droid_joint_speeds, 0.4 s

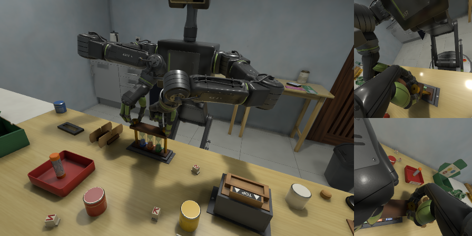R joints 99 21 -97 119 66 -105 125, 425 -64 135, 0 0 -100, 87 -50 0, 19, tips 15 30 124, 24 64 125, 6 64 124, -10 43 56, -22 42 51. L joints 85 29 -80 84 121 -90 -79, 428 66 133, 0 -1 -100, 72 69 -1, 18, tips 14 -27 124, 24 -62 126, 6 -60 126, -10 -41 57, -22 -41 52. Torso joints 362. Base. Camera 912 278 466, -83 -29 -48, -37 93 7

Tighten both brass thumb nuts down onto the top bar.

[0.18, 0.04, -0.15, 0.07, 0.03, 0.25, -0.15, 0.74, -0.003, -0.021, 0.005, 0.002, 0.016, 0.003, 0.000, 0.013, 0.003, 0.000, 0.000, 0.000, 0.000, 0.000, 0.000, 0.01, 0.08, 0.01, 0.08, -0.01, 0.13, 0.20, 0.67, 0.000, 0.032, 0.005, 0.003, -0.037, 0.005, 0.000, -0.037, 0.005, 0.000, 0.003, 0.005, -0.001, 0.000, 0.004, -0.002, 0.000, 0.000, 0.000]
